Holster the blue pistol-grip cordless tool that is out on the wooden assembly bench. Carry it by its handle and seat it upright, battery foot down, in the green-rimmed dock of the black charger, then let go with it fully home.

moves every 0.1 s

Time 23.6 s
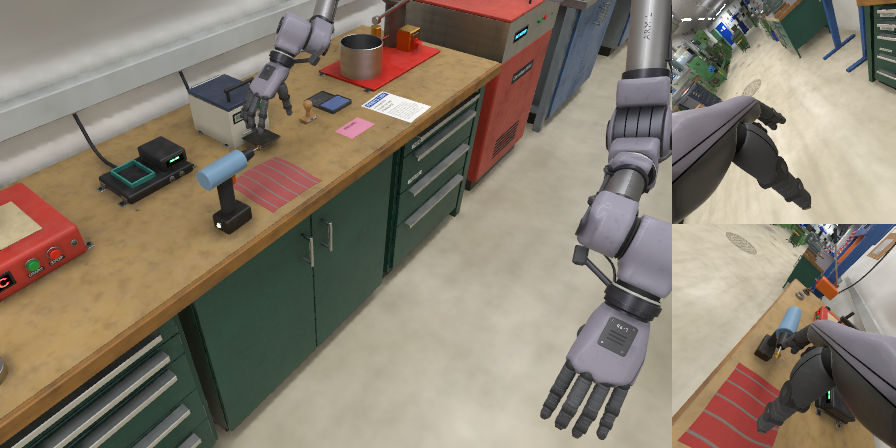C541 R458659536500600500437500422096t515488623i526605624m505606625r484606622l460602603e504575621 L581658344500600500563500577096t515512623i526395624m505394625r484394622l460398603e629611436

hold
L503503503499499501500t500497501i500503501m500504500r500504500l501503501
L508508507497498503500t500493501i499507501m500507500r501507500l501505503
L517515515496497506500t500490501i499510501m500510500r501510500l501507503
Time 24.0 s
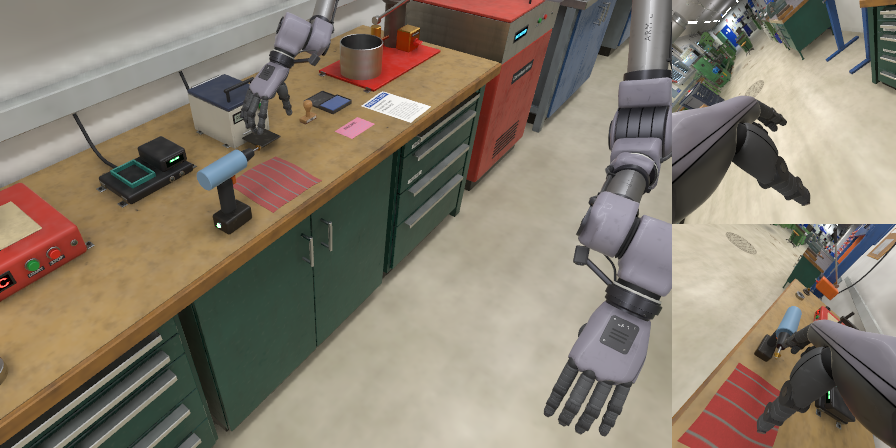C541 R457659536500600500437500422096t515488623i526605624m505606625r484606622l460602603e504575621 L583660346497600497562504578092t515507624i525400626m505399625r484399622l461402605e632613438

L525520524494495509500t500489500i499510500m500511500r501510500l501506503
L531521530493494511500t500497500i500501500m500501500r501506500
L531519534494494513500t500488501i500505501m500503500r500505500l501505502
L528514534495495514500t500497500i500501500m500502500r500501500l500499499
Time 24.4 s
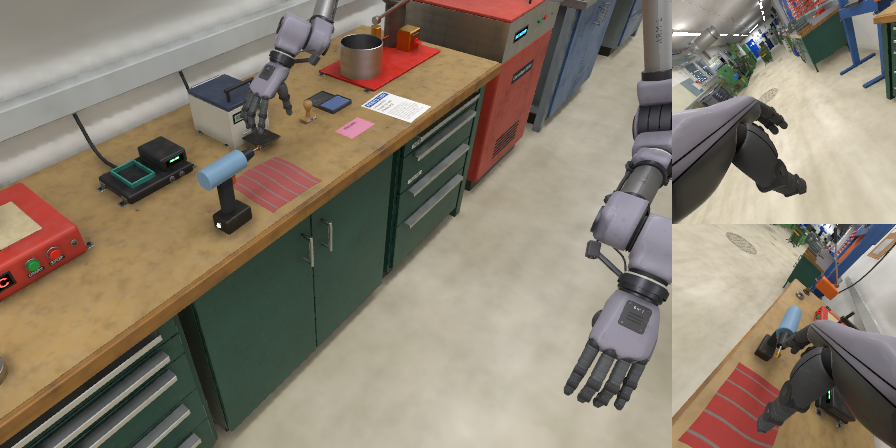C541 R458659536500600500437500422096t515488623i526605624m505606625r484606622l460602603e504575621 L594668358482598488554520582074t515496625i525407626m505405625r485408622l463408608e651617453

L527511535496495514500t500497500i500502500m500505500r500503500l500499500
L527509537498495514500i500501499m500504500l500502501
L526507536499495514500i500502500
L525506535500496515500t500497500i500500499
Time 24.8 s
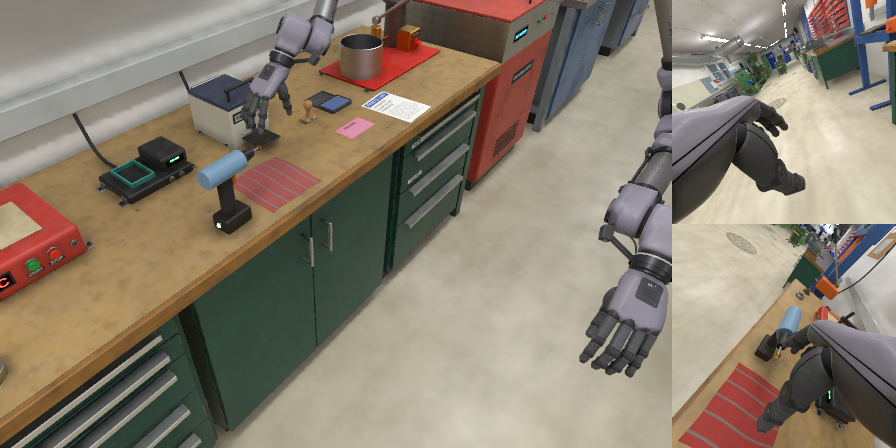C541 R458659536500600500437500422096t515488623i526605624m505606625r484606622l460602603e504575621 L604671372464592482542533585071t515495625i524409626m505410625r485410622l463410609e669614467

L524505533500496514500t501483499i500507500m500505499
L525505532501496514500t500501500i500501500m500501500
L525505532503497514500m500499500
L526505531503497514500
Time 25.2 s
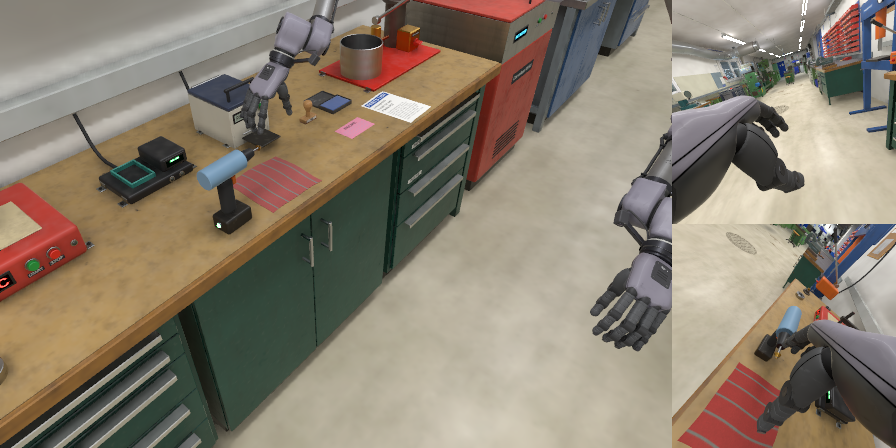C541 R458659536500600500437500422096t515488623i526605624m505606625r484606622l460602603e504575621 L614672386448583482531538587068t515494625i524411626m505411625r485410622l463410609e681607478

L526505529504497514500
L527507531505497513500
L527508530506498513500
L529509531506498513500
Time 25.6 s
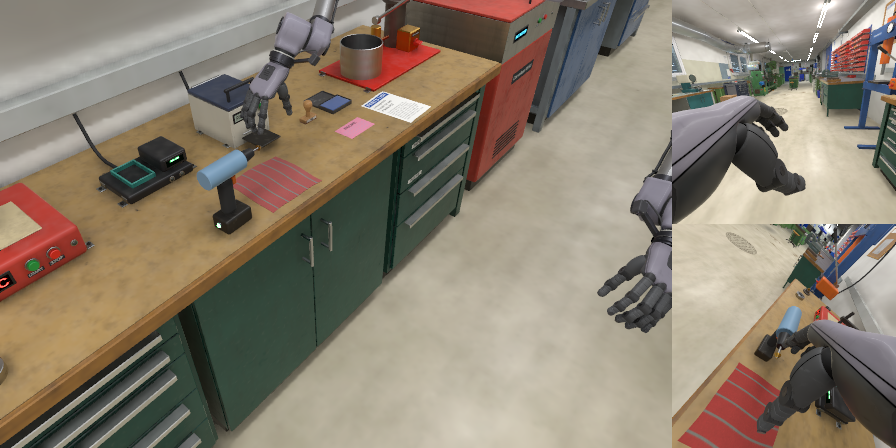C541 R458659536500600500437500422096t515488623i526605624m505606625r484606622l460602603e504575621 L625675398434573485520537591070t515496625i524411626m505411625r485410622l463410609e688602485

L529510531507498512500
L530511531508498512500
L529511531508497512500
L530512531508497511500
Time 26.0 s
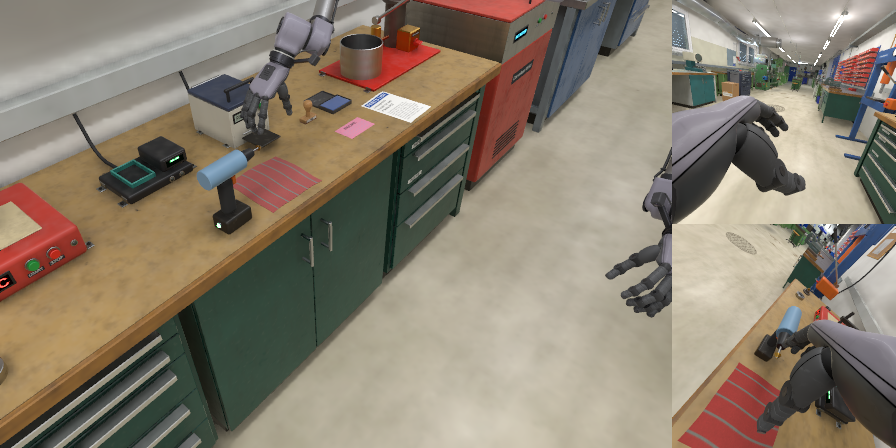C541 R458659536500600500437500422096t515488623i526605624m505606625r484606622l460602603e504575621 L637679412422562490511529595070t515496625i524411626m505411625r485410622l463410609e690599491

L530512531508497511500
L530512531509496511500
L530512532509495511500
L530511533508495510500
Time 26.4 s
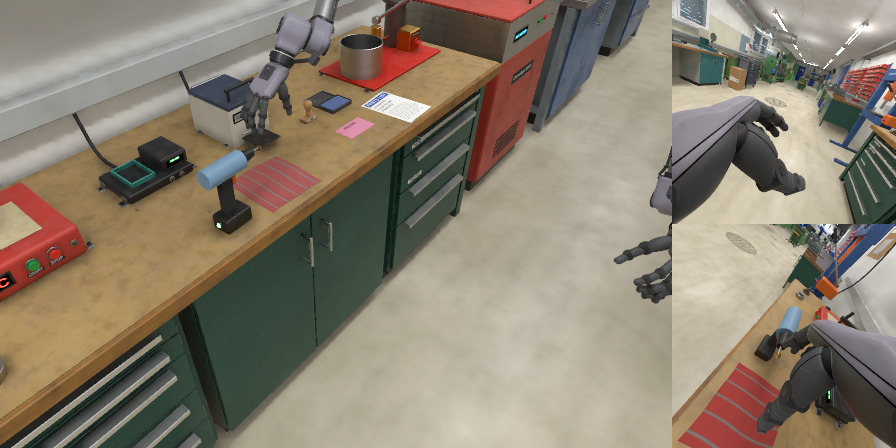C541 R458659536500600500437500422096t515488623i526605624m505606625r484606622l460602603e504575621 L649683425414550492501518598070t515496625i524411626m505411625r485410622l463410609e689600496

L529510533508494510500
L528509533508493510500
L528508534507492510500
L527507535505491510500
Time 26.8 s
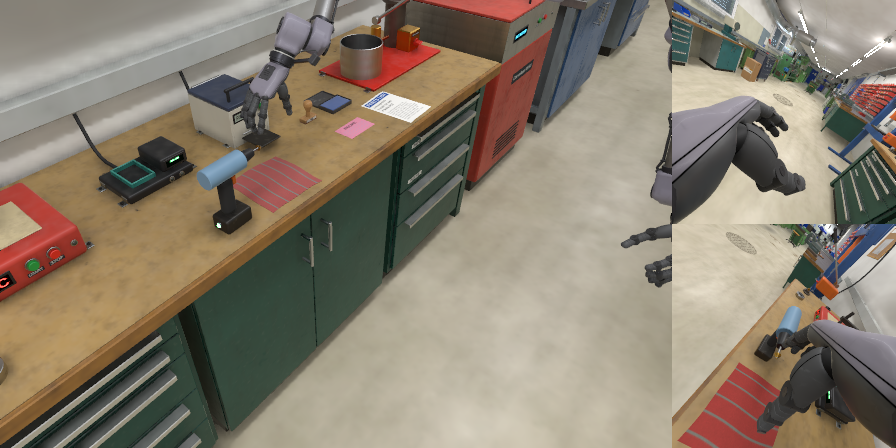C541 R458659536500600500437500422096t515488623i526605624m505606625r484606622l460602603e504575621 L661686439409539487489507599070t515496625i524411626m505411625r485410622l463410609e686601501

L525505534504490510500
L524504534504489509500
L523503534503489508500
L518501528501491506500
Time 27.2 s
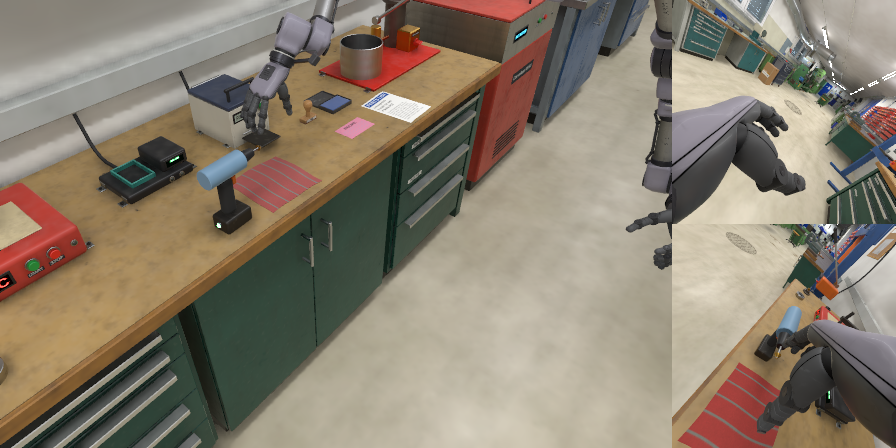C541 R458659536500600500437500422096t515488623i526605624m505606625r484606622l460602603e504575621 L671687453408528474473501596070t515496625i524411626m505411625r485410622l463410609e680605505

L510500518500493504500
L505500509
hold
hold
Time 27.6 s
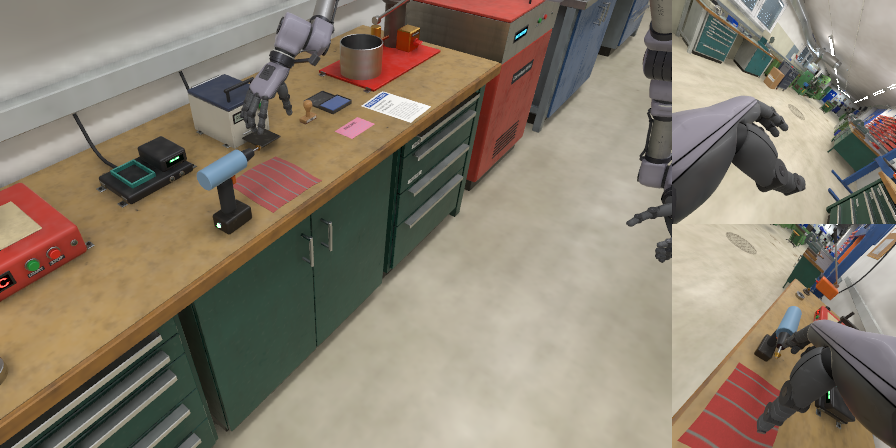C541 R458659536500600500437500422096t515488623i526605624m505606625r484606622l460602603e504575621 L673687456408526470469500595070t515496625i524411626m505411625r485410622l463410609e677606507

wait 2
B500500499
B501501495
B503502489
B504503483
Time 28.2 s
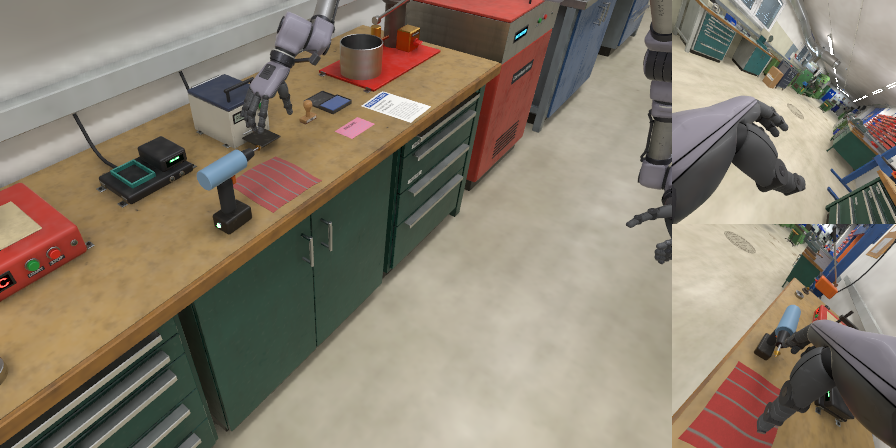C541 R458659537500600500436500423096t515488623i526605624m505606625r484606622l460602603e506575622 L672687455408526471470500595070t515496625i524411626m505411625r485410622l463410609e677606505

B506503478
B507504473
B508505468
B509506462
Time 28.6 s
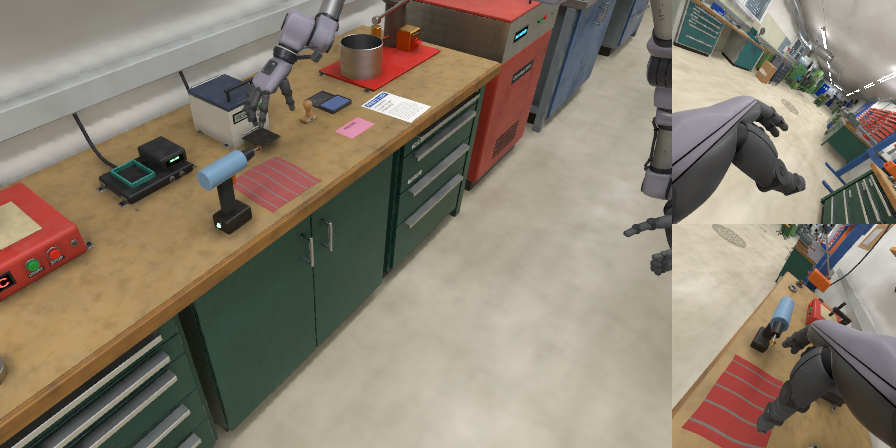C541 R458659544500600500430500428096t515488623i526605624m505606625r484606622l460602603e513575625 L665687446406526478477500597070t515496625i524411626m505411625r485410622l463410609e675606495

B511506457
B512507452
B513508448
B515508443
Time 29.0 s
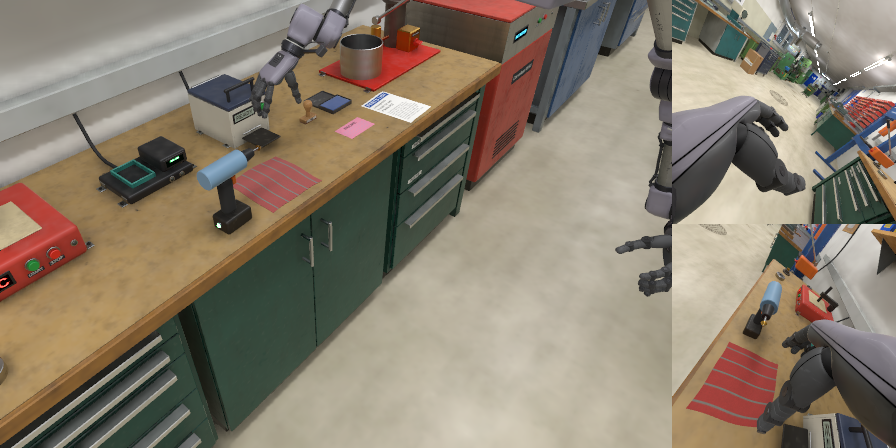C541 R461659557500600500421500438096t515488623i526605624m505606625r484606622l460602603e526575629 L653687431404526491491500600070t515496625i524411626m505411625r485410622l463410609e669606479

B516509439
B517509436
B517510432
B518510428
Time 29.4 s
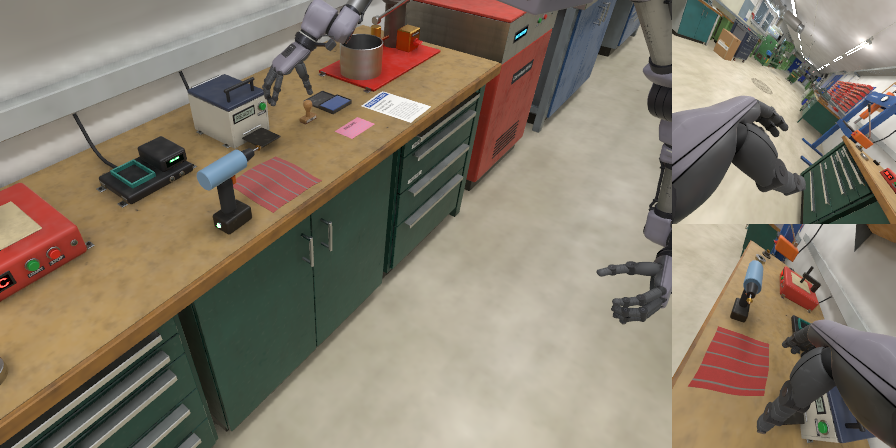C541 R467659572500600500411500454096t515488623i526605624m505606625r484606622l460602603e544575632 L633687414404526509509500600070t515496625i524411626m505411625r485410622l463410609e657606458

B520511423
B520511423
B521511418
B521511418
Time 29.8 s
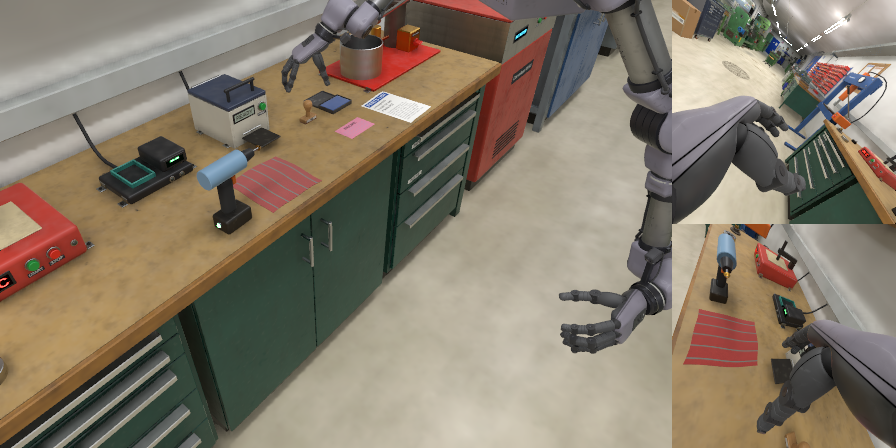C541 R479659590500600500403500475096t515488623i526605624m505606625r484606622l460602603e567575631 L605687398408526530531500595070t515496625i524411626m505411625r485410622l463410609e639606436

B522512414
B523513412
B523512412
B524512410
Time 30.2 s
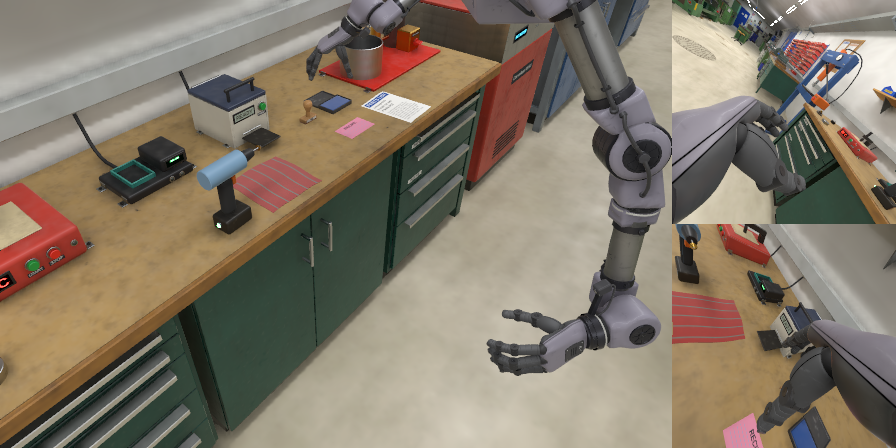C541 R496659606500600500400500500096t515488623i526605624m505606625r484606622l460602603e592575624 L570687389419526552554500584070t515496625i524411626m505411625r485410622l463410609e612606417

B524512410
B524513409
B523513408
B523512408
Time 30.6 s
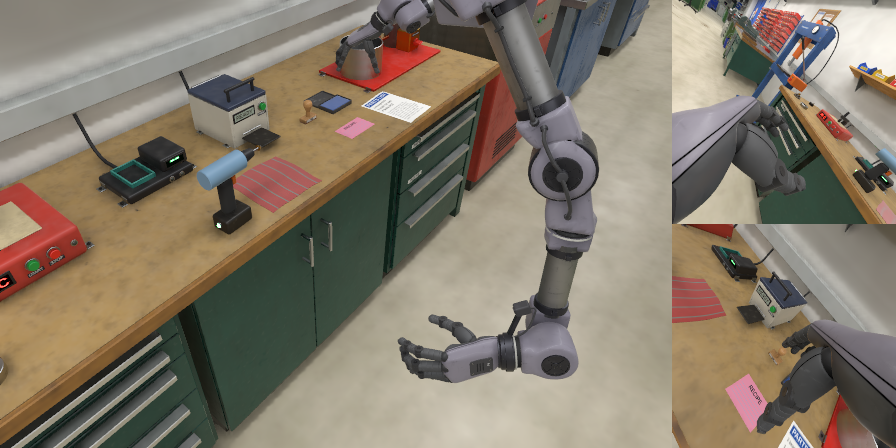C541 R518659618500600500403500526096t515488623i526605624m505606625r484606622l460602603e615575610 L532687389435526571574500567070t515496625i524411626m505411625r485410622l463410609e580606405

B523512411
B523512412
B523512414
B522512415
